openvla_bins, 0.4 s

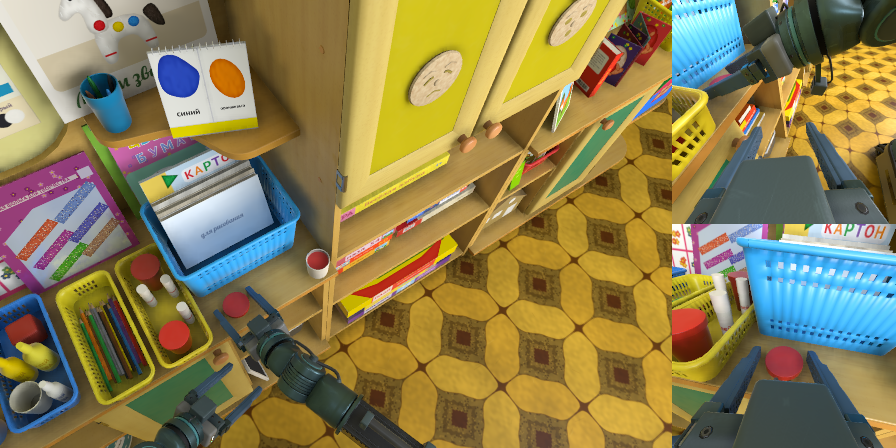R -205 162 1026, -61 -42 67, 76 -56 34, 67. L -184 306 982, 49 -33 81, 80 53 -26, 64. Camera 996, 4 -49 -87

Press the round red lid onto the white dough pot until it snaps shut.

131 131 127 128 128 128 214 128 128 128 128 128 128 204
